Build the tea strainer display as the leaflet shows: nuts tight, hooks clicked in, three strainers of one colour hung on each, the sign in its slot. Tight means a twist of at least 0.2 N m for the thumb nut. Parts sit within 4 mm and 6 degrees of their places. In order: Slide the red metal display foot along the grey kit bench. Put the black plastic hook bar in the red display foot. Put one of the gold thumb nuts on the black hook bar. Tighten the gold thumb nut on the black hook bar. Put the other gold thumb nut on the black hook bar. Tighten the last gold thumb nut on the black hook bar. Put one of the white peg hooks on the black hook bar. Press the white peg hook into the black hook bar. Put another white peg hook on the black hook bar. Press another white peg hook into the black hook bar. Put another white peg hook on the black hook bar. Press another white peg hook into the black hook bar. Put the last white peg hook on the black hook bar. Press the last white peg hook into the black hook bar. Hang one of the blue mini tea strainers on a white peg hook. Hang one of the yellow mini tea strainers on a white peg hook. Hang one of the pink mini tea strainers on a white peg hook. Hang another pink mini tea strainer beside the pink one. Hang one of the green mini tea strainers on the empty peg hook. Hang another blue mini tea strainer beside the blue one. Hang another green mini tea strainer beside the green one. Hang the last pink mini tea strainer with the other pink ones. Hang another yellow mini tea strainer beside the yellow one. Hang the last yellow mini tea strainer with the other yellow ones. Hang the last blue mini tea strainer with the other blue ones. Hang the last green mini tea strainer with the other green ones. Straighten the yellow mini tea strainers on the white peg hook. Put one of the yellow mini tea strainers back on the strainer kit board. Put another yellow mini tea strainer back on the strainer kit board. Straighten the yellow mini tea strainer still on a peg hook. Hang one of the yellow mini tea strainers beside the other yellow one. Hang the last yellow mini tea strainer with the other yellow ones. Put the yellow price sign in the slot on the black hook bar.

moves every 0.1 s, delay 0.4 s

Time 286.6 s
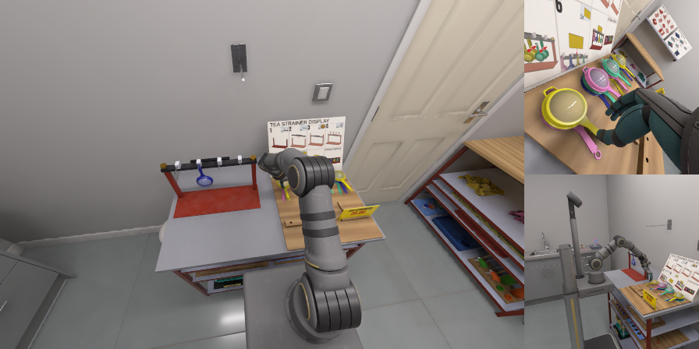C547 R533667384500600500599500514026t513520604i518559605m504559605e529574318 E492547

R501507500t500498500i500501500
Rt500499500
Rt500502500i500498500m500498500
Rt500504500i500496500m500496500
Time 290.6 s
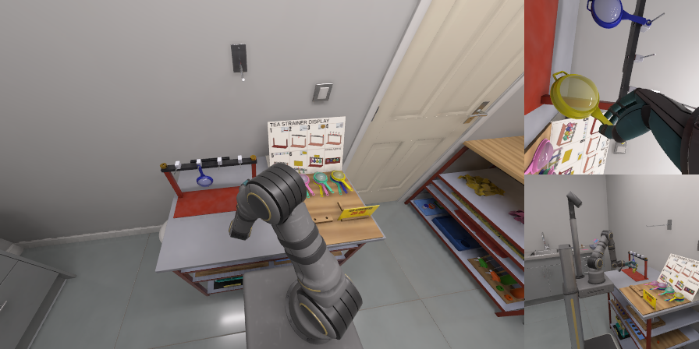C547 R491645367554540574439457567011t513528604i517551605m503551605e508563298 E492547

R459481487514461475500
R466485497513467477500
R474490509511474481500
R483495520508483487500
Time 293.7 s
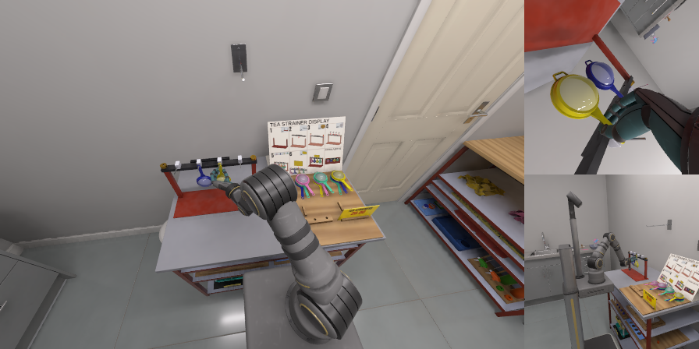C547 R457636382488495599401499488011t513528604i518551605m503551605e505568302 E492547

Rt500502500i500498500m500499500
Rt500499500i500501500m500501500
Ri500502500m500502500
Rt501499500i500502500m500502500
Rt501498500i500503500m500503500
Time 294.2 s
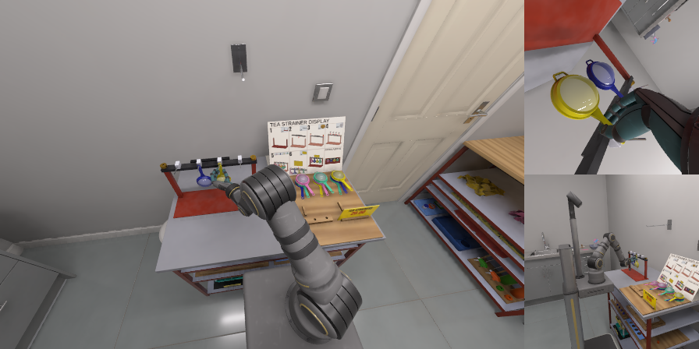C547 R457636382488494599401499488011t513528604i518551605m503551605e505568303 E492547

Rt500496500i500503500m500503500
Ri500503500
Rm500502500
hold
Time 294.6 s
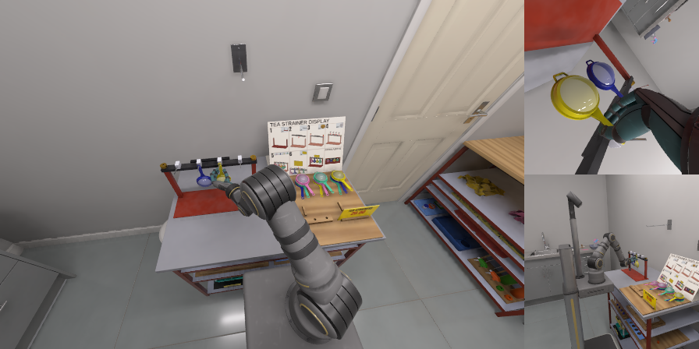C547 R457636382488494599401499488015t513526605i518553606m503553605e505568303 E492547

R501500499
R502500491
R503501480
R505502464
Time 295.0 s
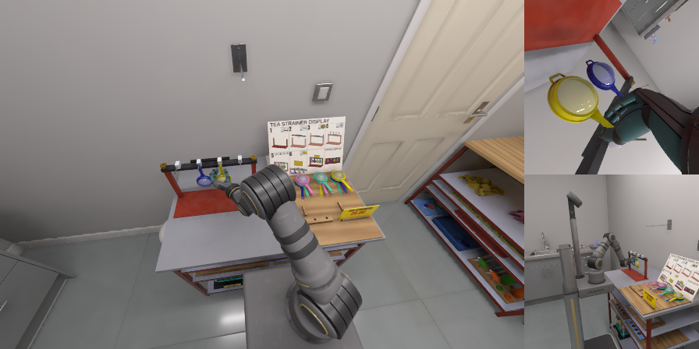C547 R457636382488494599401499488021t513523605i518556606m503556605e505568303 E492547

R508503454499502501500t500498500i500502500m500502500
R519505452496508506500t500492500i500507500m500507500
R531509459492516513500t500487500i500513500m500513500
R545512475488526519500t500483500i500517500m500517500
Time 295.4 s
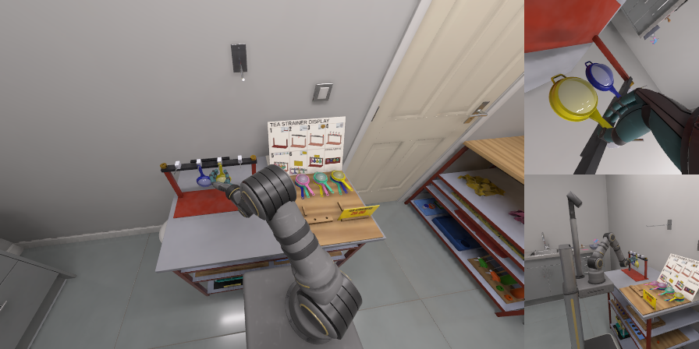C547 R457636379488494599401499488022t513522605i518557606m503557605e505568302 E492547

R554513490485532523500t500481500i500518500m500518500
R560513503484537524500t500481499i500518499m500518499
R563512511483539525500t500485499i500513499m500514500
R563510517483539526500i500508499
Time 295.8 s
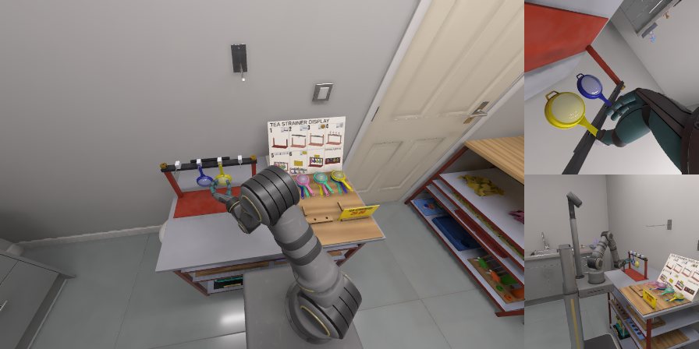C547 R462638366494497600400494494034t513516605i518563606m503563605e505564298 E492547

R563508521484539527500
R562506524484539528500
R561504527485538529500
R560503529485538530500
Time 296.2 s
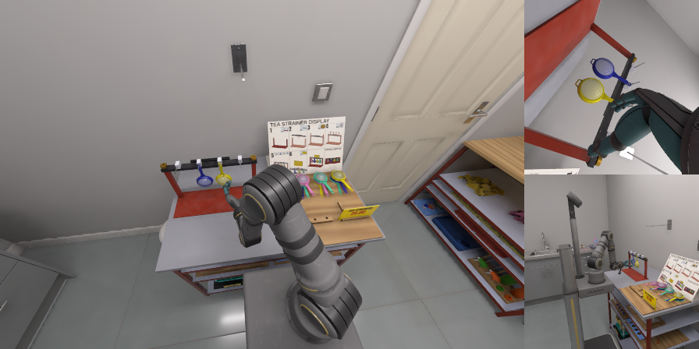C547 R480643364528516595409473532077t513495604i518585605m503584605e507564298 E492547

R559502530486537530500
R558502531487537531500
R558502531488537531500
R556502532490536532500
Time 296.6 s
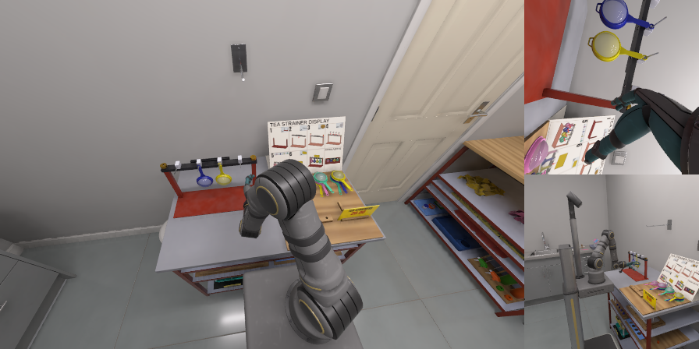C547 R500646370555543572441459570081t513491604i518588605m503588606e513561299 E492547

R554501532491536532500
R549500533494536532500e524505515
R543499534496536532500
R531499535498536532500
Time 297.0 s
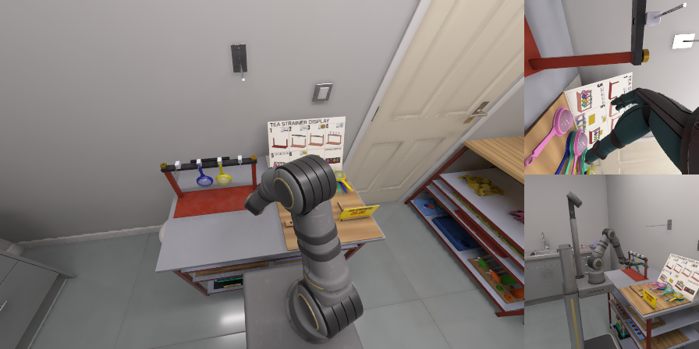C547 R519648378559571540488459591081t513491604i518588605m503588606e521558300 E492547

R518501535499537532500
R498508533499536531500
R482518529499534528500
R478532521499525520500
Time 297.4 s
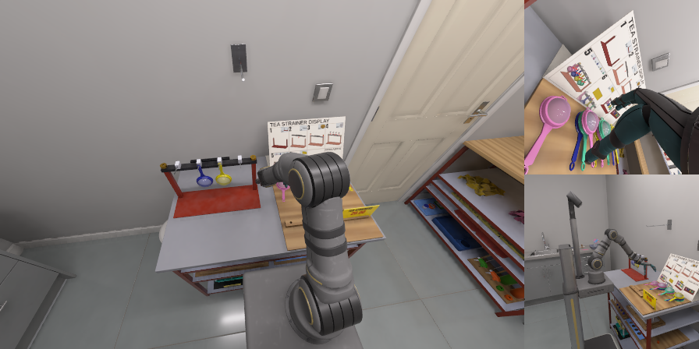C547 R534649388541591513537471588081t513491604i518588605m503588606e528559304 E492547

R482541512500515512500
R491542505
R496536501
R499523500
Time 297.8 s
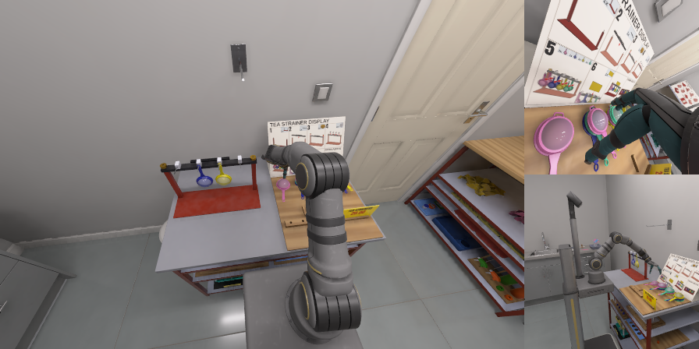C547 R535651398511599501574491566081t513491604i518588605m503588606e532567313 E492547

hold
hold
hold
hold
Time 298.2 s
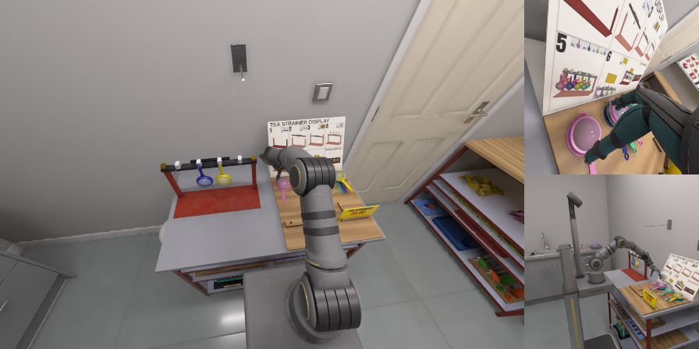C547 R531663401500600500583500556081t513491604i518588605m503588606e531576320 E492547

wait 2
R499508499500499500500
R498516498499497500500
R498523497
R499525498
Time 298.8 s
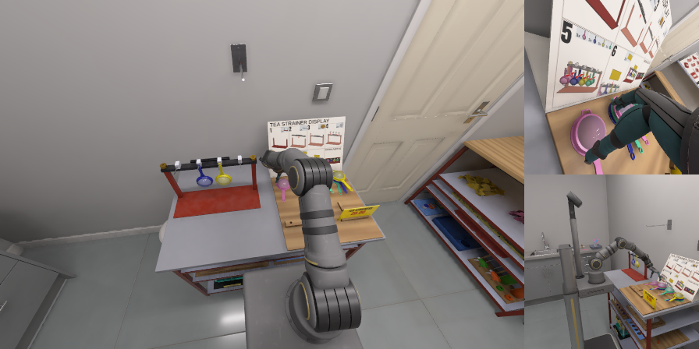C547 R530666401500600500583500556081t513491604i518588605m503588606e530577321 E492547

R500523499
R500521499
R500514500
hold
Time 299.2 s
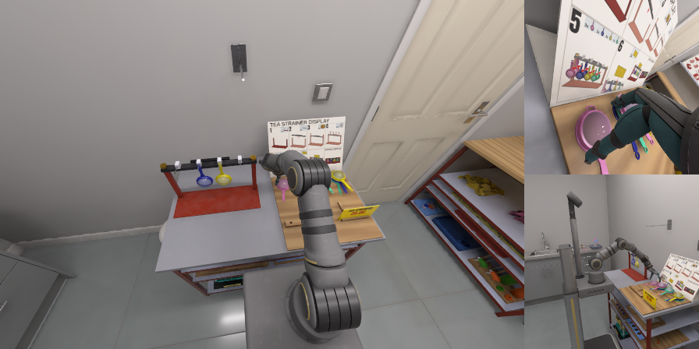C547 R530671400500600499582500558081t513491604i518588605m503588606e530579322 E492547

hold
Rt500505501i500497501m500498500
Rt500507501i500495501m500496500
Rt500507501
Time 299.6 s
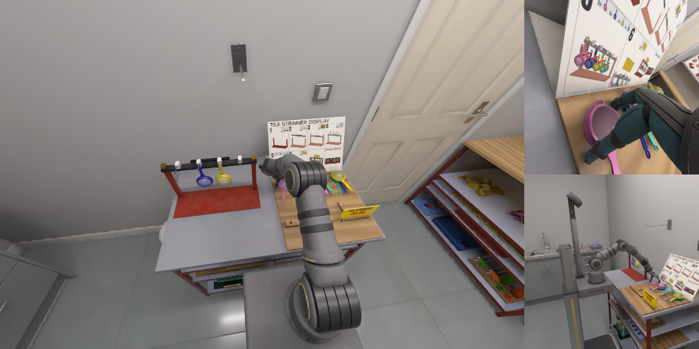C547 R530677400500600499582500558081t513491604i518588605m503588606e529582323 E492547

Rt500505500i500497500m500495500
Rt500504500i500497500m500495500
Ri500497500m500495500
Rt500504500i500497500m500495500
Rt500499499i500501499m500495500
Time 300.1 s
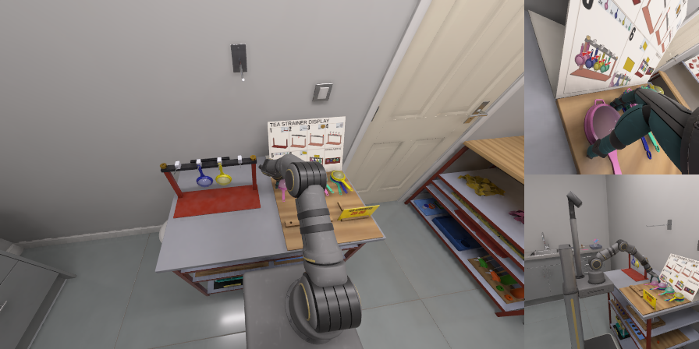C547 R530678400501600500581500558075t513497605i518583606m503586605e529583324 E492547

Rt500499500i500502500m500495501
Rt500501500i500501500m500499500
Rt500506501i500497501m500498501
Rt500510501i500493501m500497500
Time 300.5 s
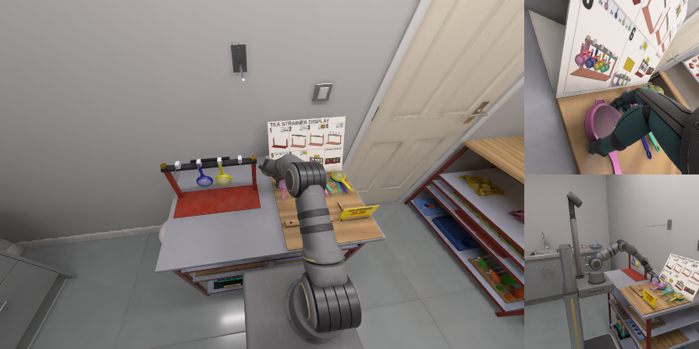C547 R530678400501600500581500558068t513501605i518580606m503582605e529583324 E492547

Rt500511500i500493500m500496500
Rt500509500m500495500
hold
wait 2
R500490500
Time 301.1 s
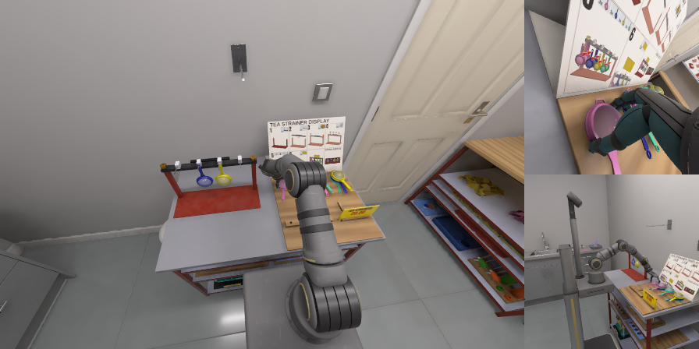C547 R530678400501600500581500558066t513502605i518580606m503581605e529583324 E492547

R501480500500499500500
R503466499500498499500
R507460496499494498500
R513465489497484493500
R516474482494473488500
R510485476492464483500
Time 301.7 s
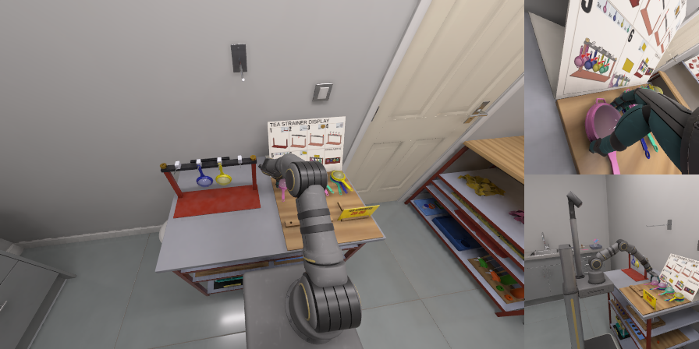C547 R529676400501600499581500558066t513502605i518579605m503581605e529582323 E492547

R499492472492459481500
R482495470492458479500
R468496468492458478500
R454495467493458476500
